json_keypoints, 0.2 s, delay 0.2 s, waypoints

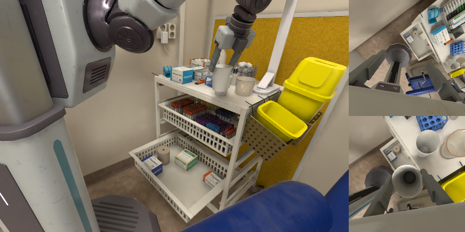R 291 -435 938, 38 20 -90, 48 -88 1, 67. L 499 -53 1145, 0 0 -100, 0 -100 0, 104. Camera -340 -365 1064, 88 13 -46, 16 -99 2
{"right": {"points": [245.7, -459.0, 1046.6, 269.8, -397.0, 937.8, 311.6, -472.9, 938.3]}, "left": {"points": [499.5, -53.4, 1265.2, 499.3, -115.2, 1145.1, 499.3, 8.8, 1145.3]}}

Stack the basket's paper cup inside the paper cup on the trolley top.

{"right": {"points": [350.0, -476.0, 1093.7, 383.5, -417.5, 985.5, 414.1, -498.1, 985.8]}, "left": {"points": [499.4, -54.1, 1265.1, 499.3, -116.0, 1145.0, 499.3, 8.0, 1145.1]}}
